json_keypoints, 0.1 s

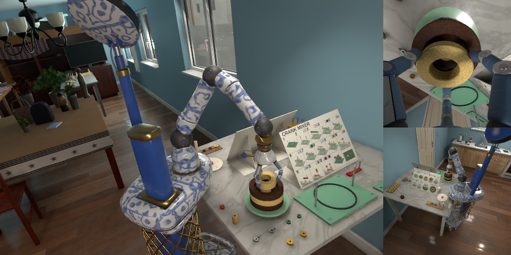R 109 -402 161, 1 0 -100, 97 -24 1, 88, tips 0 -57 147, 44 24 147, -42 24 146. Base. Camera -786 -729 876, 72 56 -41, 55 -82 -16
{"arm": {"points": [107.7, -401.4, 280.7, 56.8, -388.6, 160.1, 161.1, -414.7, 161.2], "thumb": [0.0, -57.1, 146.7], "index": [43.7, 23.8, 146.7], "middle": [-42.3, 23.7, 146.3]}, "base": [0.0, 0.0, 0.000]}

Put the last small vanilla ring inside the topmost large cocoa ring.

{"arm": {"points": [107.2, -401.6, 279.8, 63.3, -391.1, 159.4, 153.3, -413.7, 160.3], "thumb": [0.0, -51.9, 146.8], "index": [34.4, 19.0, 145.6], "middle": [-33.5, 20.4, 145.5]}, "base": [0.0, -0.1, 0.000]}
